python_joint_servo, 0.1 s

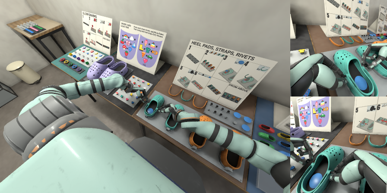R joints 57 24 -83 101 34 -46 135, 354 144 44, -31 74 -60, 94 16 -29, 1, tips 14 29 105, 14 50 106, 5 37 55. L joints 2 65 -22 108 116 -50 30, 352 254 49, -32 -75 -59, -94 17 30, 2, tips 13 -29 104, 13 -50 105, 6 -37 56. Torso joints 290. Base. Camera 93 45 594, 43 35 -83, 57 -82 -4
right.servo_j([0.992, 0.414, -1.442, 1.764, 0.597, -0.801, 2.350])
right.gripper.move(0.001)
right.move_thumb(0.014, 0.029, 0.105)
right.move_index(0.014, 0.050, 0.106)
right.move_middle(0.005, 0.037, 0.055)
left.servo_j([0.034, 1.137, -0.390, 1.877, 2.023, -0.876, 0.530])
left.gripper.move(0.002)
left.move_thumb(0.013, -0.029, 0.104)
left.move_index(0.013, -0.050, 0.105)
left.move_middle(0.006, -0.037, 0.056)
torso.move(0.290)
base.move(0.000, 0.000, 0.000)

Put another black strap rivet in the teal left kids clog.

right.gripper.move(0.000)
right.move_thumb(0.015, 0.036, 0.103)
right.move_index(0.014, 0.043, 0.104)
left.servo_j([0.034, 1.132, -0.394, 1.872, 2.013, -0.872, 0.525])
left.gripper.move(0.000)
left.move_thumb(0.014, -0.034, 0.103)
left.move_index(0.013, -0.046, 0.104)
left.move_middle(0.005, -0.037, 0.056)
